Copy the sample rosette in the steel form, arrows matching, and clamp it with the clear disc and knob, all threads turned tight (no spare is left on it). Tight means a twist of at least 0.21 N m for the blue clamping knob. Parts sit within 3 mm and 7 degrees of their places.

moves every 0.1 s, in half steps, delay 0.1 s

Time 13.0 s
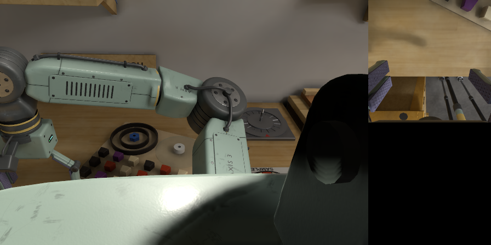C535 R432609346500600500600500504120e518571362

hold
R496496500500504500500
R491490500500508500500
R479476502500520500500
R468462503500532500500
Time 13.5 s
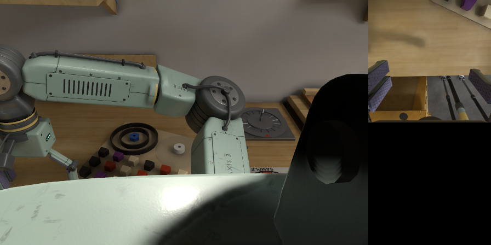C535 R431607346500600500600500500120e517570362

R459452503500540500500
R457452504500542500500
R464462505500534500500
R477474503500524500500
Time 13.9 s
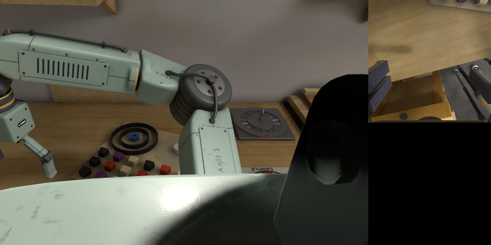C535 R423598347500600500596500473120e509563359

R487484500501514502500
hold
hold
hold
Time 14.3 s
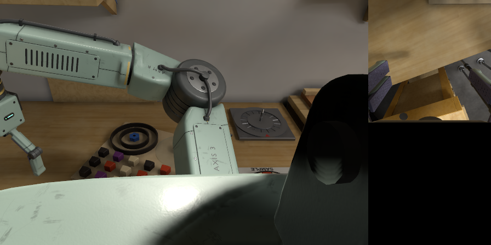C535 R420595347500600500594500465120e506560358

hold
B501496500
B504490500
B507482500
B509475500
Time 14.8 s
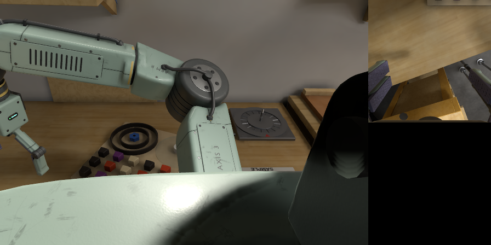C535 R423595348500600500594500465120e508560358

R501500502 B510469500
B512465500
B514461500
B515459500
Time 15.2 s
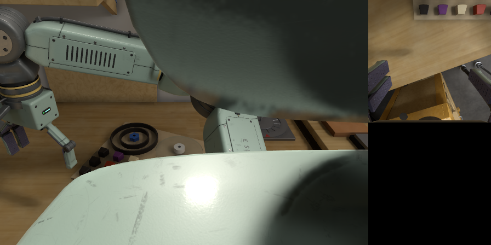C535 R436595353500600500594500465120e520560363

B515458500
B515457500
B515459500
B513462500
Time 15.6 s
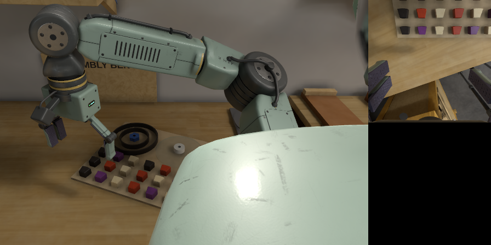C535 R453595360500600500594501465120e537560370

B512466501
B510471500
B508477500
B506484500
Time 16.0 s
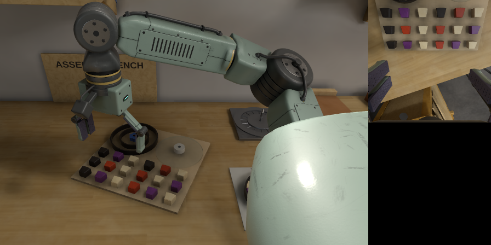C535 R466595365499600500594501465120e551560375

B504490500
hold
hold
hold
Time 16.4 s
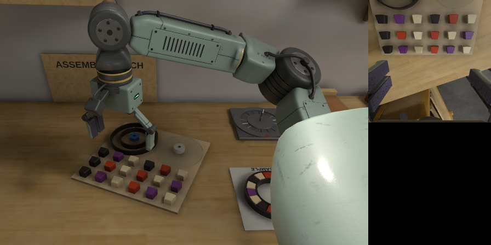C535 R470595367499600500594501465120e556560377

R499504503500492500460
R498510510500482500460
R495520516500462500460
R491528522500444500460
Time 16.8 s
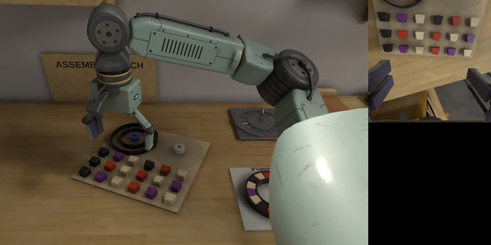C535 R469597368500600500596500473112e555562378

R490536530500426500460e489540514
R490542532500416500460e489542514
R491548531500410500460e498526510
R492552529500410500460e501518506
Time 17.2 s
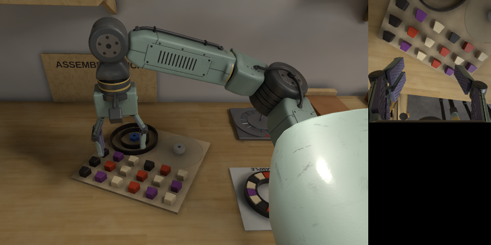C535 R467604373500600499596500526077e553570381

R493552526502408499460e502526508
R493552522500410500465e503516505
R495548516501420502500e505512504
R498542510501434502500e505516504
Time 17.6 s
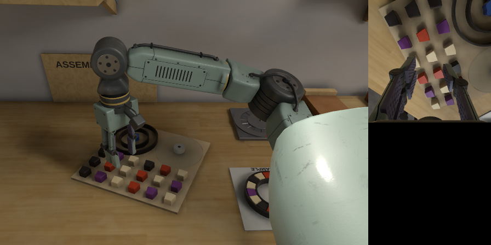C535 R466615379500600499562500579041e553574382

R498532505500454500500
R499522503500472500500
R500510500
R502502499500496500500
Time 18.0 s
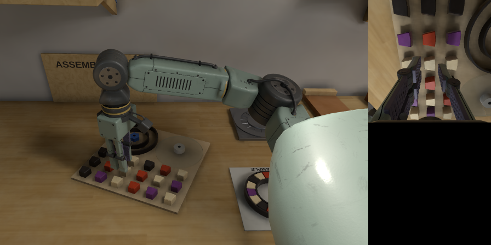C535 R465621380500600500536500593029e554577383

R500500500
hold
hold
R500504500501498502500
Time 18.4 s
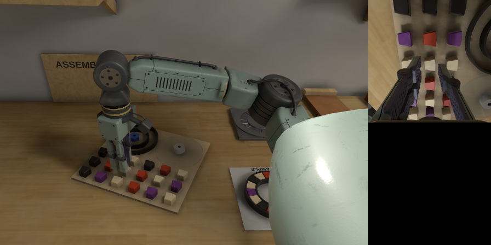C535 R465621380500600500535500594029e554578383

R500512500
R500522500500498500500
R497528499500498500500
R499526498
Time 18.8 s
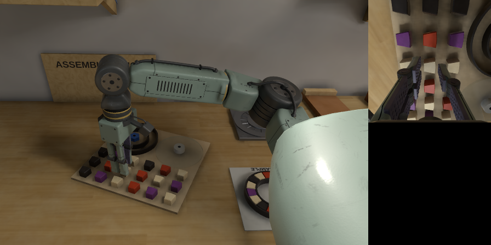C535 R465624380500600500534500594029e554579384

R500518500
hold
hold
hold
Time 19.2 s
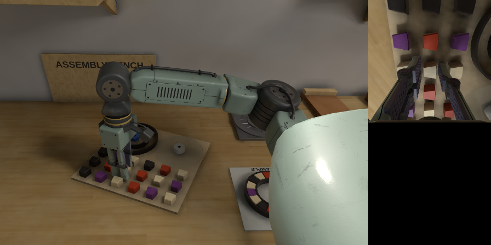C535 R465628380500600500533500594028e554581384

hold
hold
R500500500500500500490
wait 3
R500500500500500500494
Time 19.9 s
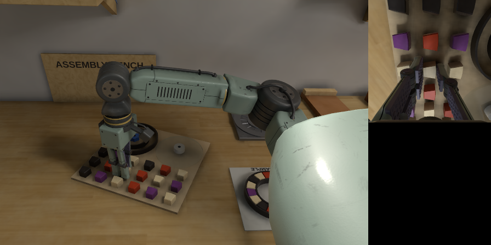C535 R465627380500600500533500594022e554581384

hold
R500494500
R500480500
R509466504500510500500
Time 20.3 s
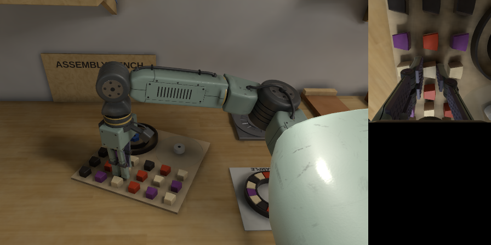C535 R465627380500600500533500594021e554581384

R527458513500528500500e522470495
R551462526500550500500e547468496
R576474540500568500500e572474497
R590490549499580498500e589484495
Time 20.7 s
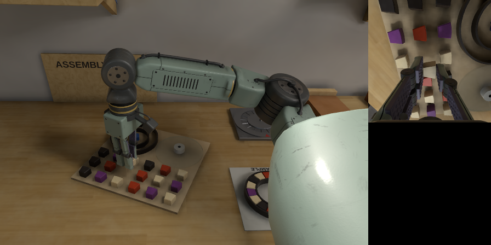C535 R470620382499600500550500587021e559576383

R595498550499584498500e588488491
R595500550499586498500e589488486
R595498550500584500500e588490482
R595498550500586500500e583488478
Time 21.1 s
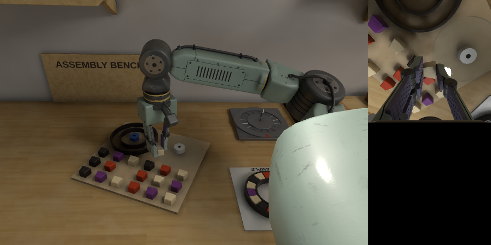C535 R489618392500600500589500545021e578574382

R595500550499586498500e579486473
R595500550499584498500e572484470
R595498550500584500500e570488469
R594498549500584500500e564488467
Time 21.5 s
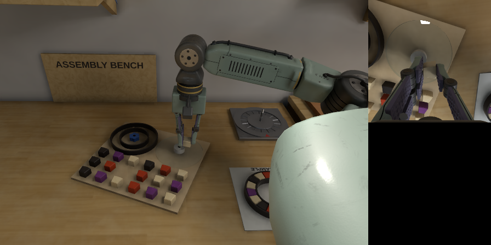C535 R509618402500600500599500485021e594571376

R595498550500586500500e559486466
R593500551499584498500e551488467
R595498550501584497500e548486467
R594498549502584499500e542486467
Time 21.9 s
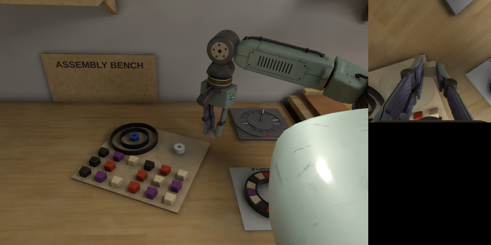C535 R529618413500600500573500432021e607569369

R592498549502584499500e537486468
R592500549500582500500e531490473
R595500550500584500500e528490475
R589504547500578500500e522492477
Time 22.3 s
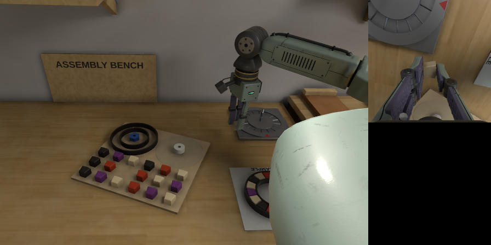C535 R548618423500600500522500402021e615566363

R575508541502568499500
R556514530501552497500
R533518517501532497500
R514516506500516500500
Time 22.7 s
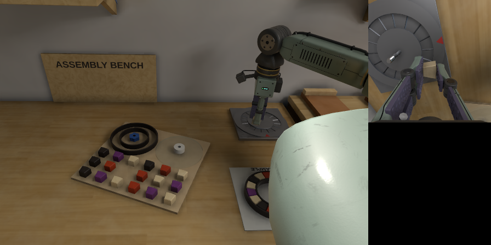C535 R564619431500600500473500404021e619566360

R503508501
hold
hold
R501504497500500500500
R501508493500502500500
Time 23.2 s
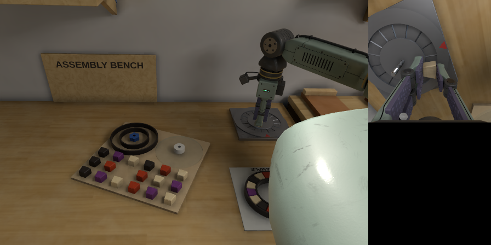C535 R565621432500600500466500406021e619567359

R501516493
R500524496
R502524499
R502516499
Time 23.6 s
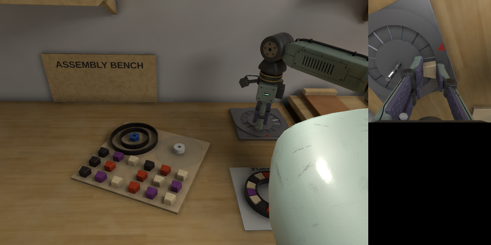C535 R566624431500600500465500406021e620568359

R500508500
hold
hold
R498500501500500500510
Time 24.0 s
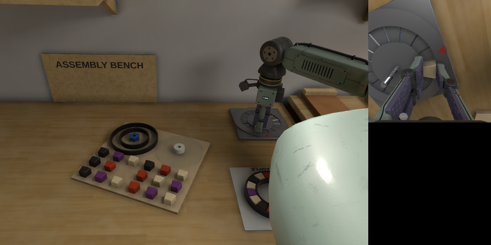C535 R566627431500600500465500406021e621569359

R498500501500500500508
R500500500
hold
R500498500
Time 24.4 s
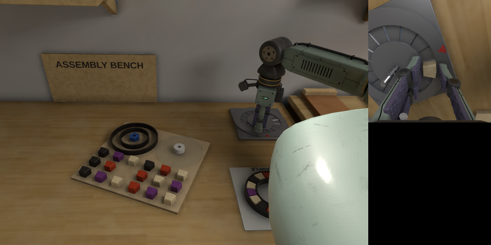C535 R566627431500600500465500406029e621569359

R500488500
R497476499500496500500
R483464493500484500500e490480498
R464462487500468500500e484480504
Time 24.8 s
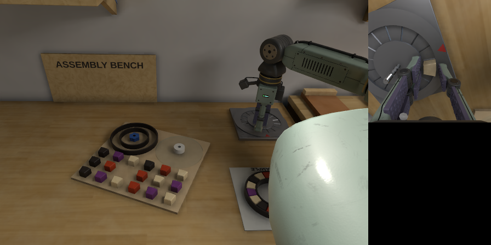C535 R566624431500600500466500406029e621568359

R435472477500450500500e478488514
R410486469500434500500e470500524
R392496463500422500500e459506534
R383500459500414500500e451510541
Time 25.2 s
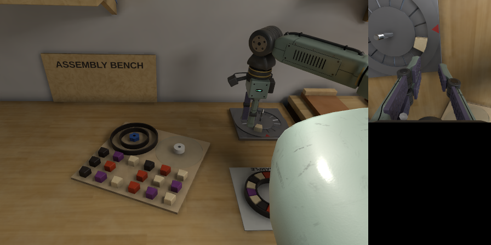C535 R553618426500600500499500400029e616566362

R376500455500410500500e442512545
R376500455500410500500e435512544
R374500456500410500500e426514544
R374500456500410500500e419516544
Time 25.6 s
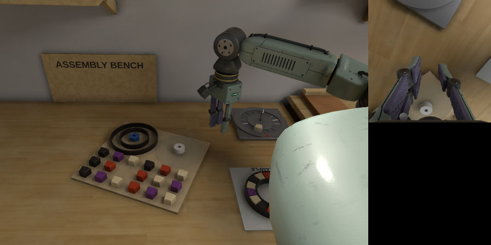C535 R528618418500600501558500418029e605568370

R374500456498408501500e411514541
R374500456498408501500e404512536
R375502458500410500500e401514530
R373502457501408502500e394516525
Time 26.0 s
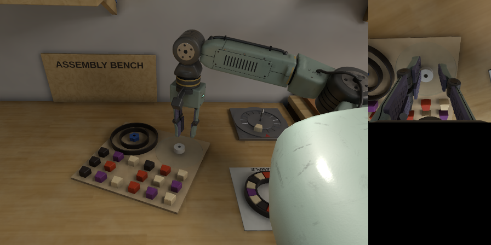C535 R503618409501600500595499470029e587570379

R376500455501410502500e395516518
R376500455500408500500e388514510
R374500456500410500500e384510501
R377502457501412502500e382508493
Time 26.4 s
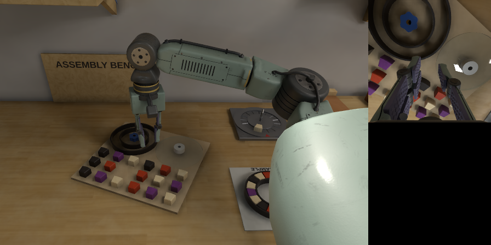C535 R477618400501600500594499535029e563573383

R383500459501414502500e387510486
R399502464501424502500e399512482
R416504471501438502500e416508480
R435508477501452502500
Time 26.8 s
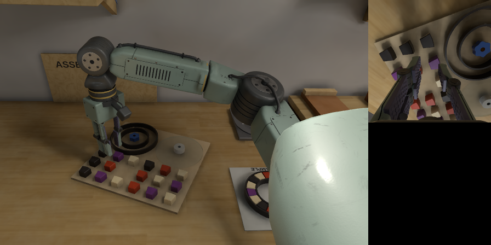C535 R453618391501600500558499581029e540575380

R460512487501468502500
R478516493500482500500
R491512500
R497504499501498502500
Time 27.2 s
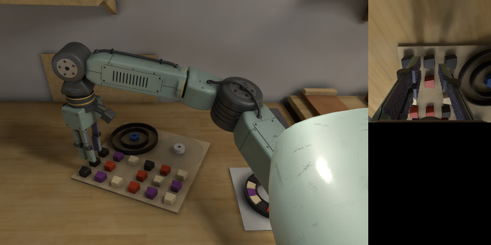C535 R443621388501600500536499593029e531577377

hold
hold
hold
hold
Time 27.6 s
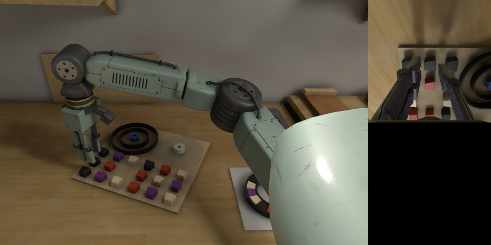C535 R443621388500600501535499594029e531578377

R501500502
hold
R501500502
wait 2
R500506500
R502512499
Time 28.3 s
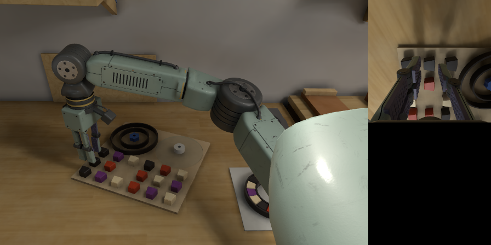C535 R443621388500600501535499594029e531578378

R502522499
R500528500498498501500
R500526500
R500518500
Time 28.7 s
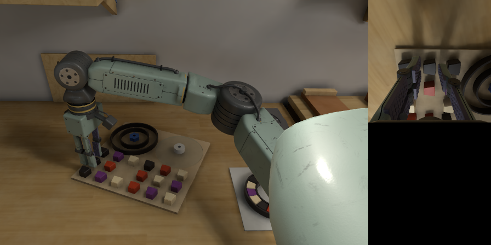C535 R443626388500600500534500594030e531580378

hold
hold
hold
R500500500500500500489
hold
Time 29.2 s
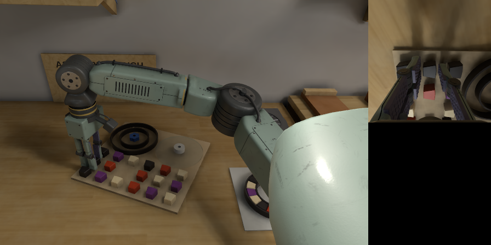C535 R443628388500600500534500594029e532581379

hold
hold
R500500500500500500494
hold
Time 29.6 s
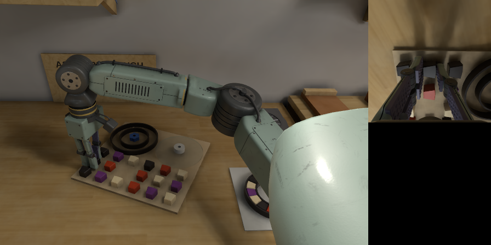C535 R443628388500600500534500594022e532581379

R500494500
R500482500
R511466503500506500500e505476497
R530456511500516500500
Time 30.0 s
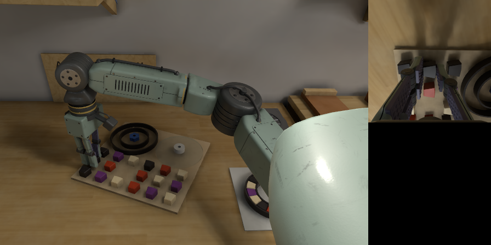C535 R443625388500600500534500594021e532581379

R557460520500526500500
R581476526499534498500
R595490532499538498500e589490520
R599498535499540498500e598490515
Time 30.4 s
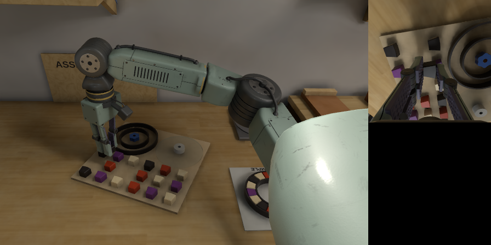C535 R456619392500600500552500585021e542576381

R600500534499540498500e593492511
R602500533499542498500e593496506
R600498534500540500500e595498501
R600498534500540500500e590498497
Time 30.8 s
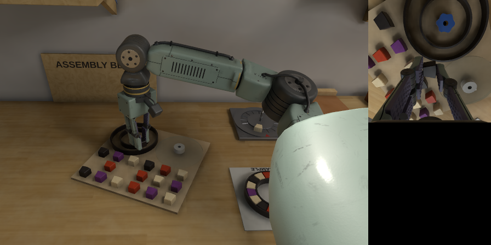C535 R477618399500600500574500567021e561575383

R600500534499540498500e588498491
R600500534499540498500e583498487
R598498533499540498500e581498483
R600498534500542500500e581498479
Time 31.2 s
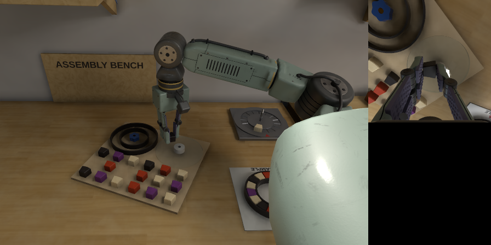C535 R497618406500600500590500543021e580575381

R598498533500540500500e576500477
R598500533499540498500e571496473
R598500533499540498500
R600500534500540500500
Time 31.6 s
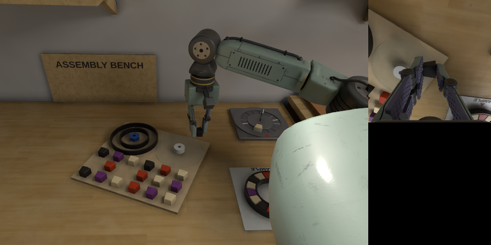C535 R518618413500600500599500515021e596574377

R599498535500540500500
R600500534500540500500e557496466
R598500533499540498500e551496467
R600498534499540498500e548496467
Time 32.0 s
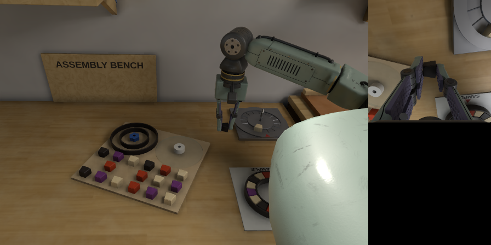C535 R540618421500600500599500483021e612575368

R600498534500540500500e543498469
R600500534502542499500e542498467
R598500533502540499500e535500471
R600500534499540498500e529500474
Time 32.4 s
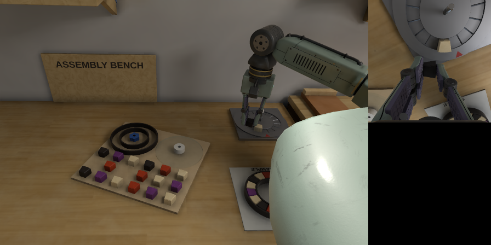C535 R559618427500600500591500459021e619575363

R595502532499538498500e523500479
R590506531502536499500e522504482
R565514523502528499500e516506487
R540520513500518500500
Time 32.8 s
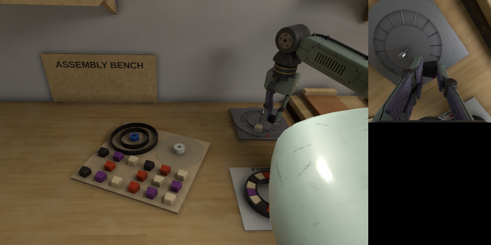C535 R578619433500600500577500436021e624575359

R516518505500508500500
hold
hold
hold
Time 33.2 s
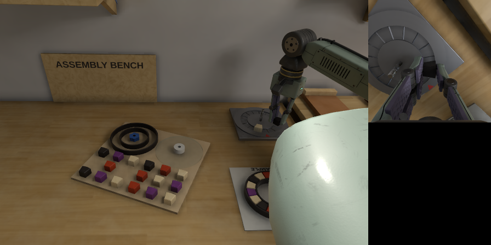C535 R581621434500600500573500432021e626577357

hold
R498504501
R498510501
R498518501
R500522500
R500520500
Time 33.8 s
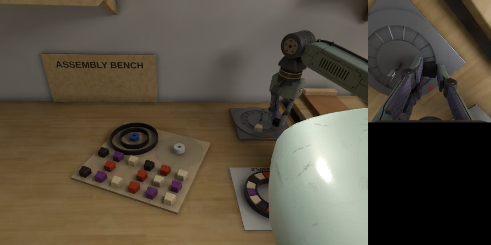C535 R581623434500600500573500432021e626578358

R500516500
hold
hold
hold
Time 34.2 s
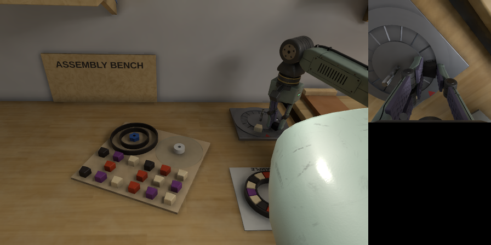C535 R581626434500600500573500432021e627579358

R500500500500500500510
R500500500500500500508
hold
hold
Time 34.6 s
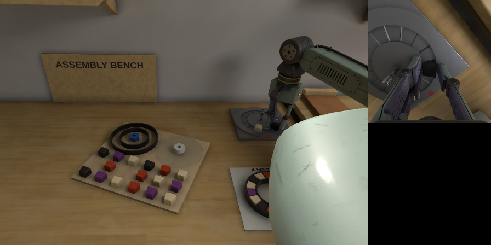C535 R581626434500600500573500432029e627579358

R500492500
R500480500500498500500
R492468497502488499500
R479464490500470500500e490478503
